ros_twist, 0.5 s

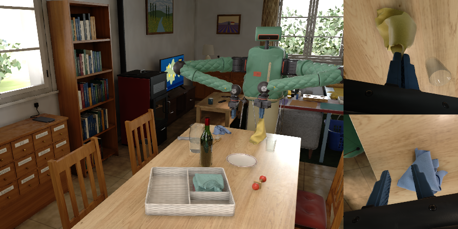R 520 -143 132, 0 0 -100, 100 0 0, 36. L 635 78 194, 0 0 -100, 43 90 0, 2. Base. Camera 2655 320 811, -87 -40 -30, -42 91 0

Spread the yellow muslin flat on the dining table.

right_twist: {linear: {x: 0.059, y: 0.029, z: 0.000}, angular: {x: 0.00, y: 0.00, z: 0.00}}
right_gripper: {position: 0.036}
left_twist: {linear: {x: -0.040, y: 0.087, z: -0.084}, angular: {x: 0.00, y: 0.00, z: 0.05}}
left_gripper: {position: 0.000}
cmd_vel: {linear: {x: 0.000, y: 0.000}, angular: {z: 0.000}}
